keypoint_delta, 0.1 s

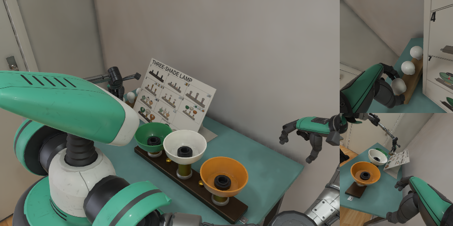R 358 549 600, -9 99 11, -56 -14 82, 70, tips 15 5 124, 23 90 125, 6 89 125, -10 40 66, -21 39 60. L -262 756 1208, 0 100 0, 26 0 -97, 45, tips 15 -16 124, 24 -76 125, 6 -76 125, -10 -40 66, -22 -39 60. Base. Camera 823, -1 57 82, 100 1 0

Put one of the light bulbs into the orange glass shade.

R500500500497499504502501496t500500500m500500500l500500500 L500500500498500508502500493t500496500i500505500m500505500r500500499l500500500 B500500500
